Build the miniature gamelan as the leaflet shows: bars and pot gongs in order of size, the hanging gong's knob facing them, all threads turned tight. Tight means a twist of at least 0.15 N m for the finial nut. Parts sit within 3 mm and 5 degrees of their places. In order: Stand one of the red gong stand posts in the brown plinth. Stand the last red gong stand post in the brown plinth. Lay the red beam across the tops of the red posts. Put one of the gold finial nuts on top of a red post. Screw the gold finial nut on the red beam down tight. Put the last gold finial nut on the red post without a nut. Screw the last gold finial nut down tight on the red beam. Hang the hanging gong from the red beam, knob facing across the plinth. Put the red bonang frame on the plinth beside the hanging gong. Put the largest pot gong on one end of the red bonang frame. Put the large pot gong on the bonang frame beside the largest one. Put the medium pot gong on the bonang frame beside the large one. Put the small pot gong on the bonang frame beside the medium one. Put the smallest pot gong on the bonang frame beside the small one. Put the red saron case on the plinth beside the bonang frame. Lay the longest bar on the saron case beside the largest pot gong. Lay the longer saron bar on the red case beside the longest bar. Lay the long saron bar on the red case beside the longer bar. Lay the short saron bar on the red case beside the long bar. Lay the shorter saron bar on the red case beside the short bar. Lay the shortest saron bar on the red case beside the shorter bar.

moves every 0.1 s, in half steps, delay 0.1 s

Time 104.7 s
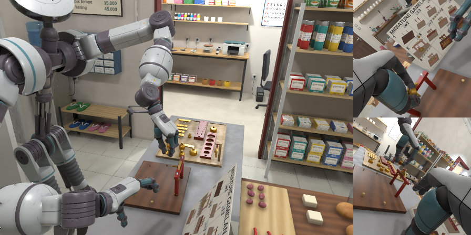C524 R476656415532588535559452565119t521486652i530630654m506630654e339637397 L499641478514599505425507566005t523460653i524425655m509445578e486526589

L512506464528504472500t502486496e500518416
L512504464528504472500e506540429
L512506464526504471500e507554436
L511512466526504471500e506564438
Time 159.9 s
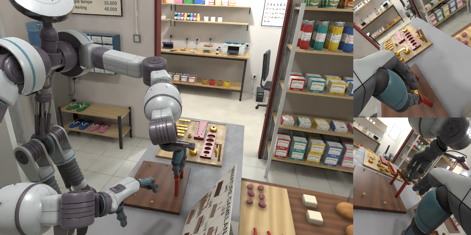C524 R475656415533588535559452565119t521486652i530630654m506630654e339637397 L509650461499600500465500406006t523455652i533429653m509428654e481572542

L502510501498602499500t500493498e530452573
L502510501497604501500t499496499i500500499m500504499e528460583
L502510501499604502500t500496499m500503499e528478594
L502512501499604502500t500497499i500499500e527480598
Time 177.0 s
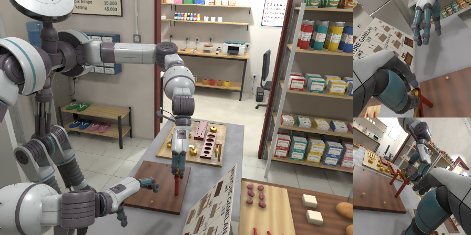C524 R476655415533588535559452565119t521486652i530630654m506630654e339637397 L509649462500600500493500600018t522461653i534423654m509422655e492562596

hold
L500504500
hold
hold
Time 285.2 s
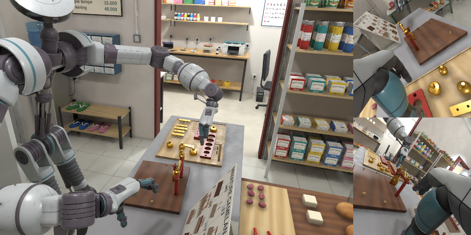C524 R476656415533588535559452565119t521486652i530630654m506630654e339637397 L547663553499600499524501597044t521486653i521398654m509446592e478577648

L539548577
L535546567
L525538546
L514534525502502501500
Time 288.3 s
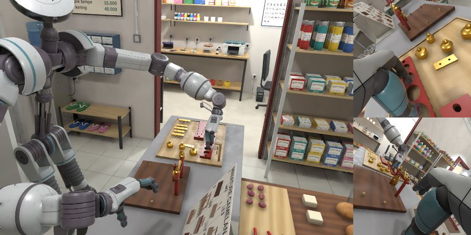C524 R476656415532588535559452565119t521486652i530630654m506630654e339637397 L556680568500600499526501597030t521477653i522407655m509446588e478587645

L502480501m500500496
L500472500
L500470500t502472494m500500496
L500474500
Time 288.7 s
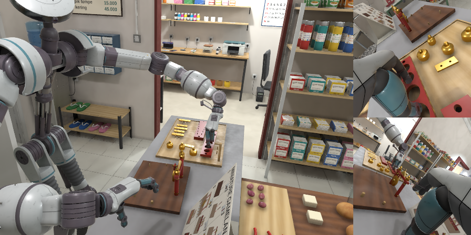C524 R476656415532588535559452565119t521486652i530630654m506630654e339637397 L556677568500600499526501597030t521477653i521407655m509446583e478585647

L501484498
Lm500499498
hold
hold
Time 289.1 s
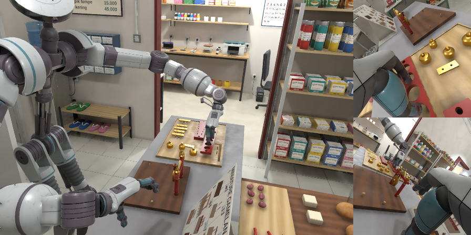C524 R476656415532588535559452565119t521486652i530630654m506630654e339637397 L556673568500600499526501597030t521477653i521407655m509446580e478584647

L500478500e500484504
L498456499e501472509
L497430497e497464514
L494416493e495460518
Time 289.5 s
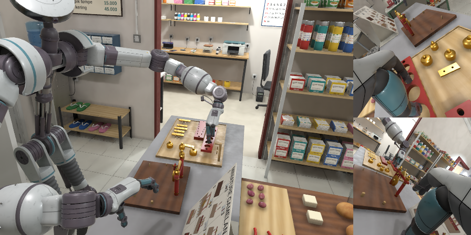C524 R476656415532588535559452565119t521486652i530630654m506630654e339637397 L556669567500600499526501597031t521477653i521407655m509445579e478580648

L490400488499498502500e495454519
L484398479e495452518
L479396466500498500500e494452515
L468404456e496458509
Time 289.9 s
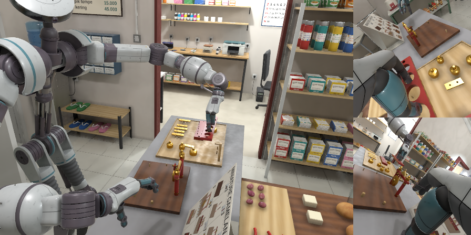C524 R476656415532588535559452565119t521486652i530630654m506630654e339638397 L554648565500600499525501597031t521477653i521407655m509445579e476571653

L457418439e499462504
L449438427499498502500e503470497
L441462418e505480491
L439476413e508484486
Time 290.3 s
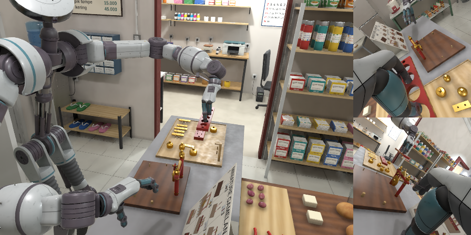C524 R476656415532588535559452565119t521486652i530630654m506630654e339638397 L545631552500600500524500597031t521477653i521407655m509445579e476562654

L436492409e512488479
L434500409500498500500e514490475
L436498409e515490472
L434494409e515488465
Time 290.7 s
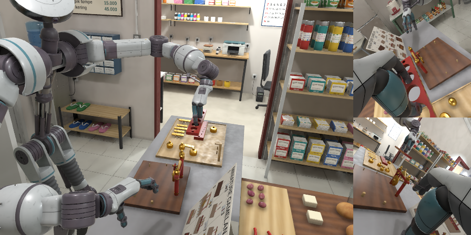C524 R476656415532588535559452565119t521486652i530630654m506630654e339637397 L529628531500600500522500597031t521477653i521407655m509445579e479558647

L434502410497498501500e517490461
L434500409e519486456
L436500409e521486450
L436500409e521486446
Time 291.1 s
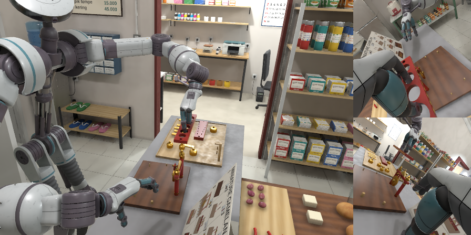C524 R476656415532588535559452565119t521486652i530630654m506630654e339637397 L517628513500600500521500598031t521477653i521407655m509445579e483556640

L436506409498498499500e520486441
L435518411e520490437
L441540420e520502435
L450560429498498499500e518514436
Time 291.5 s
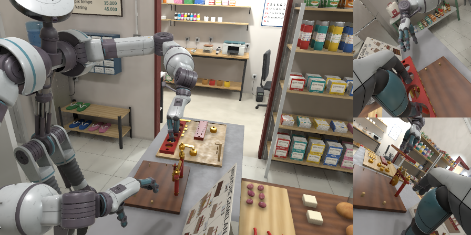C524 R476656415532588535559452565119t521486652i530630654m506630654e339637397 L501631492500600500520500598031t521477653i521407655m509445579e488553623

L460582442e515528444
L470592456e512536451
L479598471e511544461
L487594482498498499500e507546471
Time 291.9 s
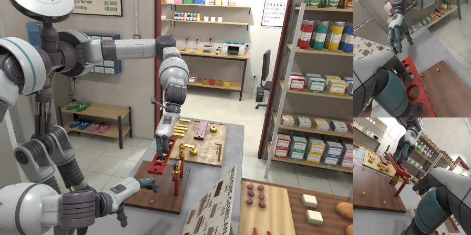C524 R476656415532588535559452565119t521486652i530630654m506630654e339637397 L493646481500600500520500598031t521477653i521407655m509445579e491558613

L493584491e504542478
L496574494e500540483
L498564499e501536487
L498550499e499528491
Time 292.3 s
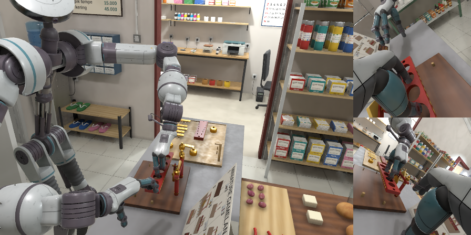C524 R476656415532588535559452565119t521486652i530630654m506630654e339637397 L491664478500600499519501598031t521477653i521407655m509445579e492567608

L500538500
L500524500
L499514502
hold
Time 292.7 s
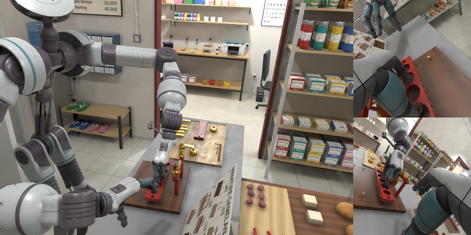C524 R476656415532588535559452565119t521486652i530630654m506630654e339637397 L491673477500600499519501598031t521477653i521407655m509445579e491572606

hold
hold
L499502502
L499504502502500501500
L497504501
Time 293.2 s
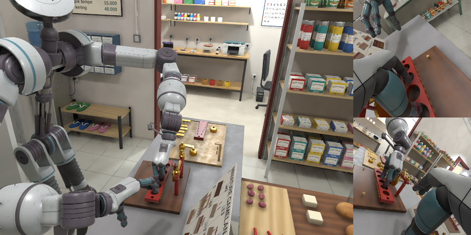C524 R476656415532588535559452565119t521486652i530630654m506630654e339637397 L491674478500600499519501598031t521477653i521407655m509445579e491573606

hold
hold
hold
L502502501
L502506501
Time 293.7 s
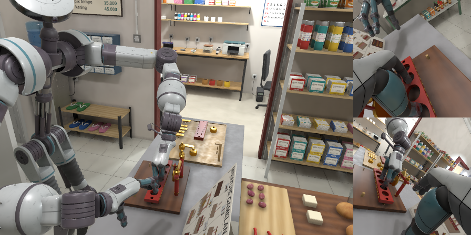C524 R476656415532588535559452565119t521486652i530630654m506630654e339637397 L490674478500600500519500598031t521477653i521407655m509445579e491573606

L500508500
L500508500
L500508500
L500510500
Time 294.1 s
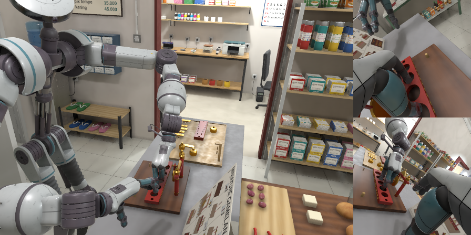C524 R476656415532588535559452565119t521486652i530630654m506630654e339637397 L491676478500600500519500598031t521477653i521407655m509445579e491574606

L500508500
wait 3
L500500500t501485498i502515498
Lt501500500i500501500
Lt500501500i500499500
hold
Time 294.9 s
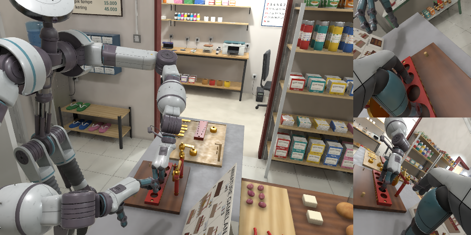C524 R476656415532588535559452565119t521486652i530630654m506630654e339637397 L491677478500600500519500598033t522479653i521406655m509445579e491575605

Lt500500499i500499500
hold
Lt500504500i500496500m500500501
Lt500507501i500493500m500501506
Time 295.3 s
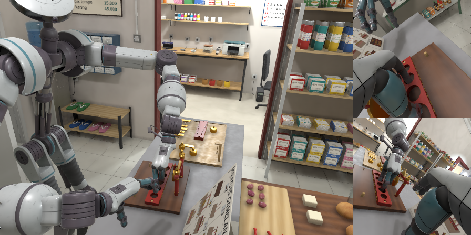C524 R476656415532588535559452565119t521486652i530630654m506630654e339637397 L491677478500600500519500598035t522480653i521404655m509445579e491575605

Lt500506501i500495500m500500507
Lt500502500i500499500m500500508
L500496500m500500507
L500488500m500500506
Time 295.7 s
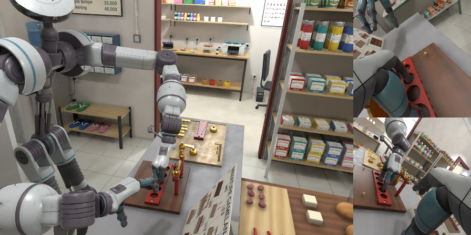C524 R476656415532588535559452565119t521486652i530630654m506630654e339637397 L491677478500600500519500598043t521486654i521399655m509445586e491575605

L500478500t500499500e501484503
L500468500e502478505
L500472500e500482504
L499488502e501492503
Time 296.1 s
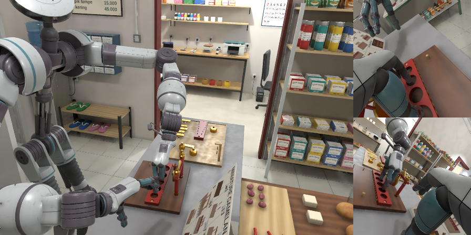C524 R476656415532588535559452565119t521486652i530630654m506630654e339638397 L491672478500600499519500598041t522484653i521399655m509446592e492571606

L500496500m500500501e500496500
hold
hold
hold
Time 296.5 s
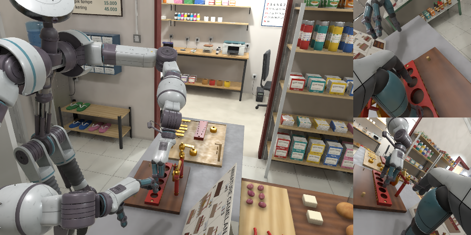C524 R476656415532588535559452565119t521486652i530630654m506630654e339637397 L491671478500600500519500598041t522484653i521399655m509446593e492571606

hold
hold
hold
hold
Le498516506
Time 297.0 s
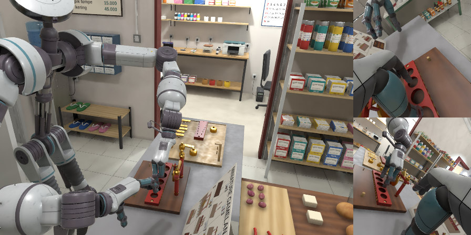C524 R476656415532588535559452565119t521486652i530630654m506630654e339637397 L490671478500600500519500598041t522484653i521399655m509446593e492571606

Le494540515
Le492558521
Le490566522
Le486566520
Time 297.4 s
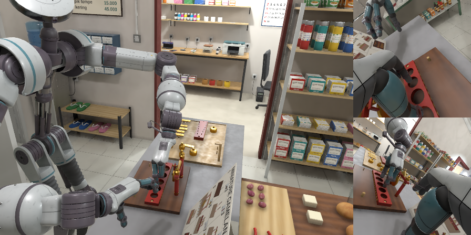C524 R476656415532588535559452565119t521486652i530630654m506630654e339637397 L490671478500600500519500598041t522484653i521399655m509446593e491578609

L500500500500500500500e483564517
Le482566513
Le481568510
L498502499e479566509
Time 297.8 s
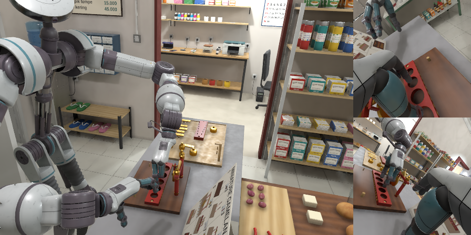C524 R476656415532588535559452565119t521486652i530630654m506630654e339637397 L490671478500600500519500598041t522484653i521400655m509446593e487592613

Le478564507
Le475566503
Le474566501
Le474562496
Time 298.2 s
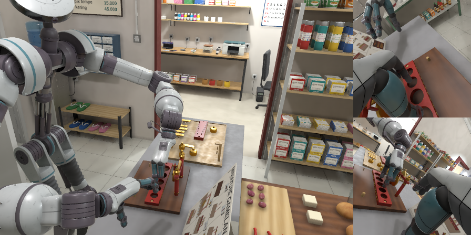C524 R476656415532588535559452565119t521486652i530630654m506630654e339637397 L490671478500600499519501598041t522484653i521400655m509446593e481610614

Le471564493
Le469564490
Le468562488
Le465562485
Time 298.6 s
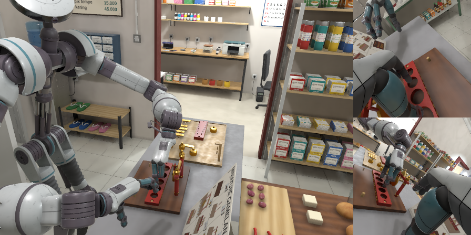C524 R476656415532588535559452565119t521486652i530630654m506630654e339637397 L490671478499600499519501598041t522484653i521400655m509446593e476621613

Le470550484
hold
hold
hold
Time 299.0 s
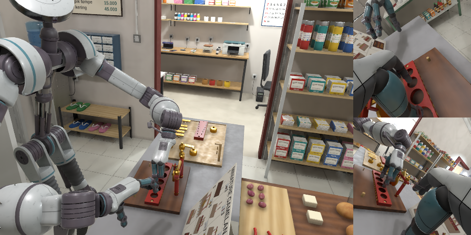C524 R476656415532588535559452565119t521486652i530630654m506630654e339637397 L490671478500600499519501598041t522484653i521400655m509446593e470631611

hold
Lt500501500i500498500
Lt500508501i500491501
Lt500519501i500481501
Lt500521500i500480499
Lt500521498i501482497
